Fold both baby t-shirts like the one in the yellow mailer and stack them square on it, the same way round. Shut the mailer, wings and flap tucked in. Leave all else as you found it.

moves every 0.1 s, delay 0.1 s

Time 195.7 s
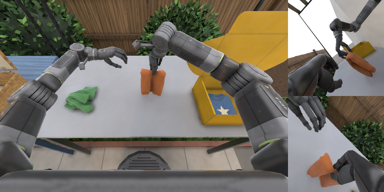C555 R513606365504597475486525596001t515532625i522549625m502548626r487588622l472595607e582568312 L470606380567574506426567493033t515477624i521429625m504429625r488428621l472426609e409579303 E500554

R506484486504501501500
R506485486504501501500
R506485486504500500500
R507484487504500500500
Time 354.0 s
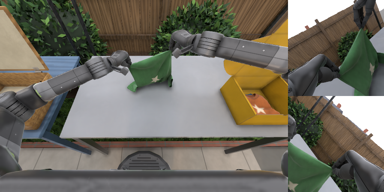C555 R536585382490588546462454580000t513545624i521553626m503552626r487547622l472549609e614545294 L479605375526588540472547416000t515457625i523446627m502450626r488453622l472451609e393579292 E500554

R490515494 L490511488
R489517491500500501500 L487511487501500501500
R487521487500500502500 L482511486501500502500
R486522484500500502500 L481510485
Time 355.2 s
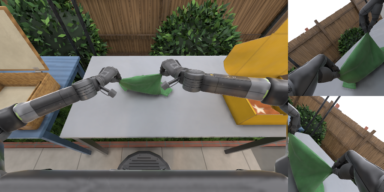C555 R526610364484588544466453581000t513545624i521553626m503552626r487547622l472549609e614564293 L465616359519588543468547418000t515457625i523446627m502450626r488453622l472451609e381582276 E500554

R499508488 L499501493
hold
hold
hold
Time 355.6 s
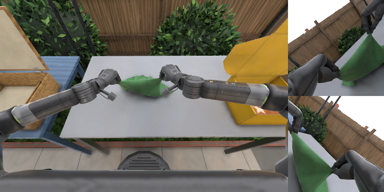C555 R525613360482588544467453582000t513545624i521553626m503552626r487547622l472549609e615567291 L464617357518588544467547418000t515457625i523446627m502450626r488453622l472451609e380583275 E500554

hold
hold
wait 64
R502503494 L502503494
R504508489 L503506489501500500500e499503496
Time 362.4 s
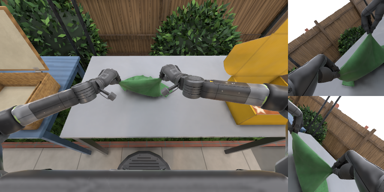C555 R525613360482588544467453582000t513545624i521553626m503552626r487547622l472549609e615567291 L464617357518588544467547418000t515457625i523446627m502450626r488453622l472451609e380583275 E500554

R505510486501500501500 L505507486
R505510486 L505507486
R505511485 L506509485
R506511485 L505509485501500500500
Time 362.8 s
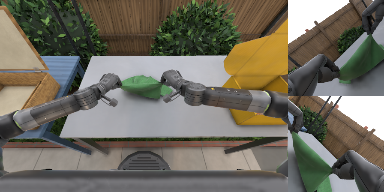C555 R527617355482588544467452581000t513545624i521553626m503552626r487547622l472549609e617570287 L466620353518588544467548418000t515457625i523446627m502450626r488453622l472451609e380584273 E500554

R506512484501500500500 L505510484
R505513483e505506490 L505511484501500499500
R505514482e505505490 L505512483501500499500
R505513482501500501500 L505512482
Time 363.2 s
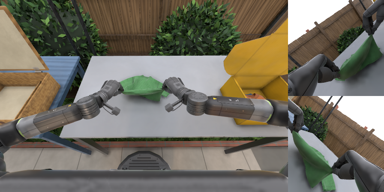C555 R529623348482587545467451581000t513545624i521553626m503552626r487547622l472549609e619573283 L468625345518587545468549419000t515457625i523446627m502450626r488453622l472451609e380588269 E500554

R505515481 L505513481501500500500
R505516480 L505514481
R505517479501500500500 L505514481501500500500
R505517479 L505515481501500499500
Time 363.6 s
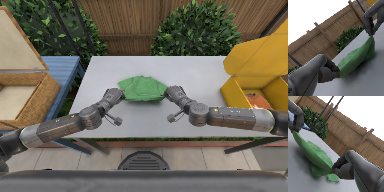C555 R531630340481587546467450580000t513545624i521553626m503552626r487547622l472549609e622577278 L470631338518587547468550420000t515457625i523446627m502450626r488453622l472451609e381593264 E500554

R505517480501500501500 L505516480501500499500
R505516480501500501500 L504516481501500500500e501508488
R505517480501500500500 L503516481501500500500e501507489
R504516480501500500500e502506491 L503515482501500499500
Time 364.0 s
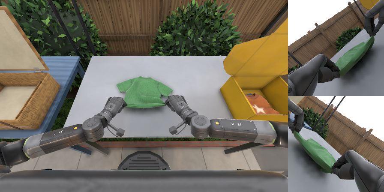C555 R534637331480586548468448579000t513545624i521553626m503552626r487547622l472549609e623581272 L472638330519586548468552420000t515457625i523446627m502450626r488453622l472451609e382597259 E500554

R503515481501500500500e501506491 L503514481501500499500
R502513481501500501500e501506490 L502512482
R502513481501500501500e501507490 L501511482502500500500
R502512481502500501500e500507491 L501511482
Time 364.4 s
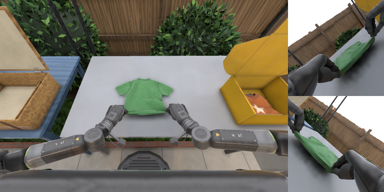C555 R535643323480585549468447578000t513545624i521553626m503552626r487547622l472549609e624584267 L473644322520585549469553421000t515457625i523446627m502450626r488453622l472451609e383600253 E500554

R501510482 L501510483501500499500
R501509483501500500500 L500508484501500499500
R500509484501500500500 L500507485
R500507484 L500506486501500500500
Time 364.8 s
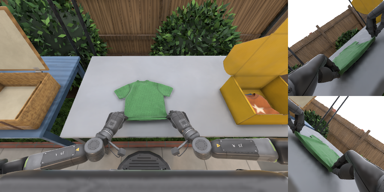C555 R535648316479584551468445577000t513545624i521553626m503552626r487547622l472549609e624586264 L474648315520583551469555422000t515457625i523446627m502450626r488453622l472451609e383602248 E500554

R500506484 L500506486
R500505486 L500505487
R500503492 L499503492
hold
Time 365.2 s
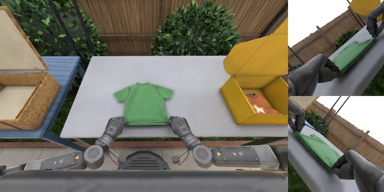C555 R535650309479583551469444577000t513545624i521553626m503552626r487547622l472549609e624588261 L474650309520583552469556423000t515457625i523446627m502450626r488453622l472451609e383603244 E500554

L500500501
hold
hold
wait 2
R500500503 L500500503
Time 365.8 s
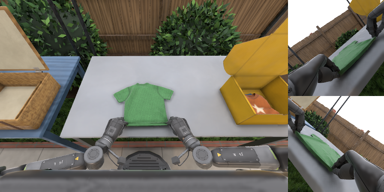C555 R535650309479583551468444577000t513545624i521553626m503552626r487547622l472549609e624588260 L474650309520583552469556423000t515457625i523446627m502450626r488453622l472451609e383603243 E500554

hold
hold
hold
hold
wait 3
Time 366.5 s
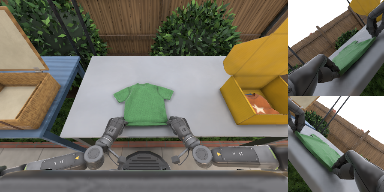C555 R535650310479583551468444577000t513545624i521553626m503552626r487547622l472549609e624588261 L474650309520583552469556423000t515457625i523446627m502450626r488453622l472451609e383603243 E500554

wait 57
R499500500496500499500t505527486i499483492m502491495r500502500l499502500 L501499500496500501500t504468485i496521491m502508496r499498500l500499500
R498500500492500497500t503508495i500496497m501502498r499510501l499507501 L502499500492500503500t502487494i498506497m501497498r500493500l499493501
R498499500490500496500t502486500i500511500m501509498r500515501l499519501 L502499500490500504500t500509499i499490499m501485500r500484500l499482501
R499499500490500496500t501479501i499516500m501514500r500517500l500518500 L501500499490500504500t500514499i499485499m501485500r500482500l500480500
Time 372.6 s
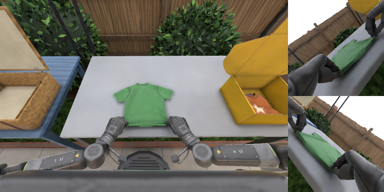C555 R535651309481587545467451581000t514545623i522555626m503554626r487553622l472553610e624588261 L474650309518587546468549419000t515457625i523445627m502448625r487449622l471447610e383603245 E500554

R499499499489500496500t501475501i498517499m501514499r501511499 L500500498489500504500t500522499i498483499m502486500r500488500
R499499498489500495500t500486500i499510499m500511500r501508499l501507499 L500499498488500505500t500516499i499489499m501490499r500491500
R500499497488500495500t500495500i500503500m500505500r500506500l501505499e499492513 L500499498488500505500t500508500i499496500m501495500r500494500l501497499e501496518
R500499497488500495500i500499500r500504500l501503500 L500499498488500505500t500501500i500501500
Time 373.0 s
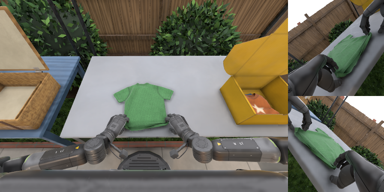C555 R535651308487594531464466587033t515523624i521571625m504570625r488567621l472570609e624586264 L474651307512594531465533412031t515476624i521429625m504431625r487433622l472429610e383602250 E500554

R500499497488500495500t500501500 L499499497488500505500
R499500496489500495500t500501500 L500500496488501504500l500499500
R499500496489500496500 L501500496489501504500
R499500496490500496500 L502500495490500504500
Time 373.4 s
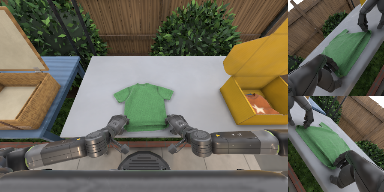C555 R535651305493598517463482591032t515523624i521570625m504570625r488570622l473572609e623583269 L474651305507598517463518409031t515476624i521430625m504430625r487429622l472428609e384601256 E500554

R499500495491500496500 L502500495491500504500
R498500494493500497500 L501500495493500503500
R498500494495500498500 L501500494495500502500
R499500493496500498500 L501500493496500502500
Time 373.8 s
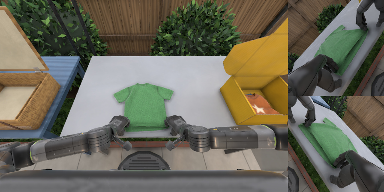C555 R535651302499600503462497593032t515523624i521570625m504570625r488570622l473572609e622582273 L474651302501600503463503407031t515476624i521430625m504430625r487429622l472428609e387602260 E500554

R499500492 L501500492
R499499492 L500499492
R500498492 L500498492
R501497492500499500500 L499497492
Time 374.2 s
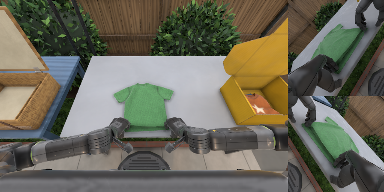C555 R535651299500600500462500593032t515523624i521570625m504570625r488570622l473572609e621583274 L475651298500600500462500407031t515476624i521430625m504430626r487429622l472428609e387603260 E500554

R502493494500497500500 L497494493500502500500
R504489495500496500500 L496489495500504500500
R506484497500496500500e509484497 L494484497500504500500
R506482497499496500500 L494482498500504500500
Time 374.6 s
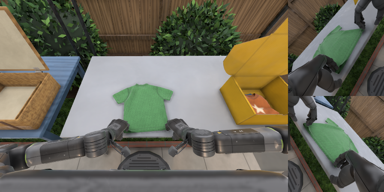C555 R536649296500600501459499591032t515523624i521570625m504570625r488570622l473572609e623581272 L474649296500600500460500408031t515476624i521430625m504430626r487429622l472428609e385601259 E500554

R504487499 L495487499
hold
hold
hold
R504495510500497500500t500494500i500506500m500506500r500506500l500506500 L503497502499503500500t500504500i500496500m500496500r500497500l500496500
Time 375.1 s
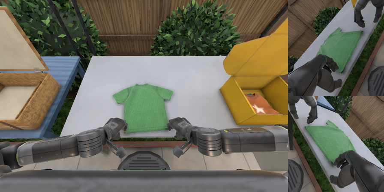C555 R537644296500600500456500590032t515523624i521570625m504570625r488570622l473572609e626576271 L472644295500600501457500410031t515476624i521430625m504430626r487429622l472428609e383598259 E500554

R507491520500494500500i500507500r500507500l500507500 L506494503499506500500
R509489526500493500500t500494500 L508493504500507500500r500497500
R509489526500492500500 L509494504500508500500
R509489526500492500500 L510494504500508500500
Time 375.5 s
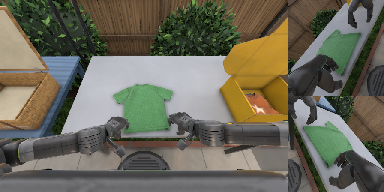C555 R540641302500600500450500586043t515518624i521576625m504576625r488577622l473579610e628571270 L474642296500600500451500413038t515480624i521427625m504426626r487427622l472424609e383598262 E500554

R508489527500492500500 L512494504500508500500e505499515
R507490528500492500500 L514494504500509499500
R507492530500491500500 L516495505500509500500
R507493531500490501500 L517496506500509500500
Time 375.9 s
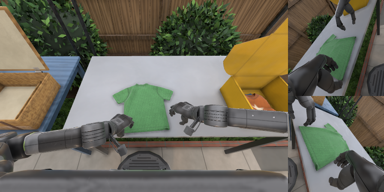C555 R543637312500600500441500581045t515517624i521577625m504576625r488577622l473579609e629564271 L478640297500600500442500419039t515480624i521426625m504426626r487426622l472424609e386597268 E500554

R506495532500490501500e497485512 L520497506500510500500
R505497534501489500500 L524498506499513500500
R504500536501489500500 L529499507499516500500
R501502539501489501500 L536500508500517500500
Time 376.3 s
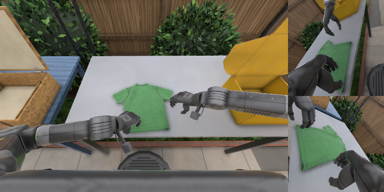C555 R546635327500600500428500570045t515517624i521577625m504576625r488577622l473579609e628558276 L488638300499600500428499430039t515480624i521426625m504426626r487426622l472424609e392599275 E500554

R499504542501488501500 L543501509500518500500
R496505543501488501500 L548502509500519501500
R495505542501489501500 L549503509499518501500e544498533
R493507538501489501500 L548503508499518500500
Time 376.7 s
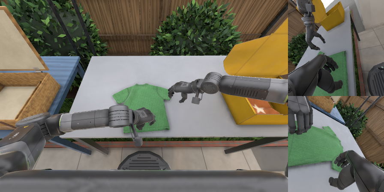C555 R546636342499600501419498558045t515517624i521577625m504576625r488577622l473579609e621556286 L502639303499600500414499448039t515480624i521426625m504426626r487426622l472424609e406601288 E500554

R493507533501488501500 L544503507500518500500
R494508525501488502500 L536503505500517500500
R495507518502489502500 L529503504500516500500
R496507510502492501500 L519503502500513500500
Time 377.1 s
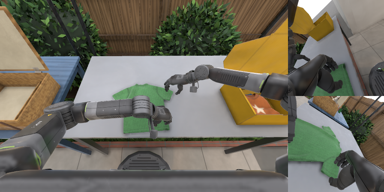C555 R543640357497600501410497544045t515517624i521577625m504576625r488577622l473579609e612563294 L522641306496600499404496473039t515480624i521426625m504426626r487426622l472424609e424599298 E500554

R497506504501494500500 L512503501500509499500
R498506500 L506505500500505499500
R499506500 L504506500
R500507499 L503507500
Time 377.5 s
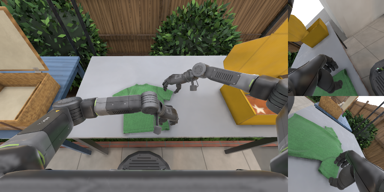C555 R542644361495600501406495534045t515517624i521577625m504576625r488577622l473579609e608567296 L530643307496600500401496490039t515480624i521426625m504426626r487426622l472424609e430597301 E500554

R500507499 L503508500
R499506499 L502508499
R499506499 L500507499
R499504499 L499504499
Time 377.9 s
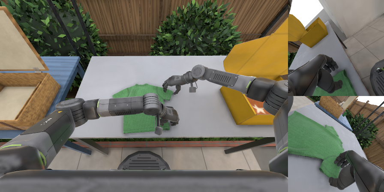C555 R542647361495600501406495534045t515517624i521577625m504576625r488577622l473579609e608570296 L532647307497600500401497491039t515480624i521426625m504426626r487426622l472424609e431599300 E500554

L499501499
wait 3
R499498499
R499497498 L499498498
hold
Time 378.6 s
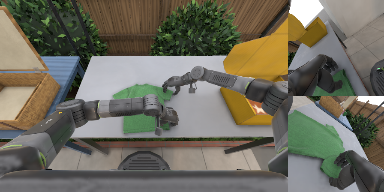C555 R542648361495600502406495534045t515517624i521577625m504576625r488577622l473579609e607570296 L532648307497600500401497490039t515480624i521426625m504426626r487426622l472424609e431599300 E500554

hold
L499499499
hold
R498500499
R498502499e498499502 L499502499
R498505499 L499505498
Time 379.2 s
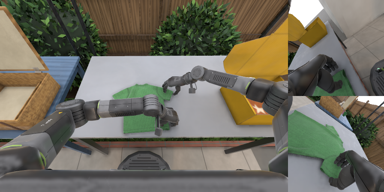C555 R542648361495600502406495534045t515517624i521577625m504576625r488577622l473579609e608570296 L532648307497600500401497490039t515480624i521426625m504426626r487426622l472424609e431599300 E500554

R499507499 L500508498
R499508499 L501508498
R498507500 L501508498
R498506500 L500507498
